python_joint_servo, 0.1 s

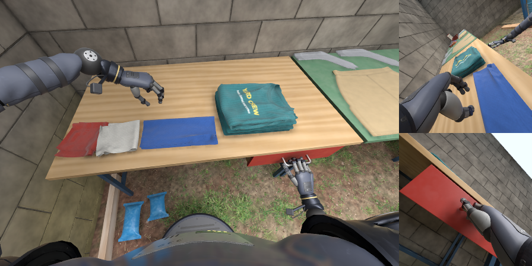R joints -15 6 45 65 134 -65 -130, 373 -456 674, 87 3 -49, 49 4 87, 0, tips 64 96 80, 23 81 105, 4 84 111, -13 79 106, -32 100 104. L joints 93 45 -102 83 138 -51 -65, 575 135 958, 3 -21 -98, -13 97 -21, 34, tips 15 -22 124, 23 -71 125, 6 -71 125, -10 -40 66, -21 -39 59. Torso joints 671. Base. Head -5 55. Camera 120 -4 1371, 57 -5 -82, -9 -100 0
right.servo_j([-0.261, 0.110, 0.778, 1.129, 2.341, -1.129, -2.273])
right.gripper.move(0.000)
right.move_thumb(0.064, 0.096, 0.080)
right.move_index(0.023, 0.081, 0.105)
right.move_middle(0.004, 0.084, 0.111)
right.move_ring(-0.013, 0.079, 0.106)
right.move_little(-0.032, 0.100, 0.104)
left.servo_j([1.619, 0.789, -1.786, 1.444, 2.403, -0.882, -1.142])
left.gripper.move(0.034)
left.move_thumb(0.015, -0.022, 0.124)
left.move_index(0.023, -0.071, 0.125)
left.move_middle(0.006, -0.071, 0.125)
left.move_ring(-0.010, -0.040, 0.066)
left.move_little(-0.021, -0.039, 0.059)
torso.move(0.671)
base.move(0.000, 0.000, 0.000)
head.move(-0.088, 0.960)

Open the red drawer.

right.servo_j([-0.271, 0.122, 0.753, 1.118, 2.369, -1.117, -2.267])
right.move_thumb(0.064, 0.096, 0.079)
right.move_little(-0.033, 0.096, 0.106)
left.servo_j([1.621, 0.784, -1.786, 1.440, 2.403, -0.884, -1.139])
left.move_middle(0.006, -0.072, 0.125)
left.move_ring(-0.010, -0.040, 0.065)
head.move(-0.085, 0.960)
